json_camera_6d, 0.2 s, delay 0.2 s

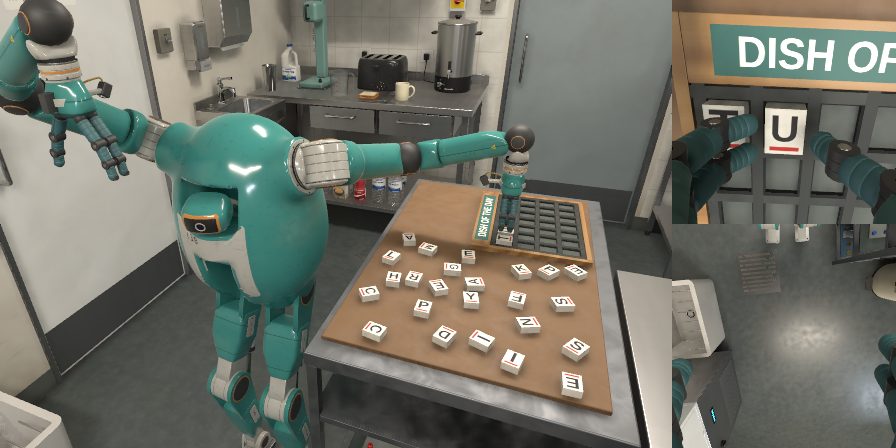R -441 -106 845, 2 88 47, 91 18 -38, 126, tips 0 -75 146, 12 74 147, -12 74 147. L 466 -5 1302, 2 89 45, 36 -43 83, 36, tips 0 27 146, 12 -26 147, -12 -26 147. Base. Camera 679, -2 -88 -47
{"right": {"position": [-0.441, -0.106, 0.845], "rotation": [0.421, -0.433, 0.797, 0.907, 0.177, -0.382], "gripper": 0.126, "thumb": [0.000, -0.075, 0.146], "index": [0.012, 0.074, 0.147], "middle": [-0.012, 0.074, 0.147]}, "left": {"position": [0.466, -0.005, 1.302], "rotation": [-0.932, -0.145, 0.331, 0.361, -0.430, 0.828], "gripper": 0.036, "thumb": [0.000, 0.027, 0.146], "index": [0.012, -0.026, 0.147], "middle": [-0.012, -0.026, 0.147]}, "base": [0.000, 0.000, 0.000]}

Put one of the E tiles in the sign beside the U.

{"right": {"position": [-0.441, -0.106, 0.845], "rotation": [0.421, -0.433, 0.797, 0.907, 0.177, -0.382], "gripper": 0.126, "thumb": [0.000, -0.075, 0.146], "index": [0.012, 0.074, 0.147], "middle": [-0.012, 0.074, 0.147]}, "left": {"position": [0.462, -0.005, 1.268], "rotation": [-0.932, -0.146, 0.332, 0.362, -0.428, 0.828], "gripper": 0.056, "thumb": [0.000, 0.037, 0.146], "index": [0.012, -0.036, 0.147], "middle": [-0.012, -0.036, 0.147]}, "base": [0.000, 0.000, 0.000]}
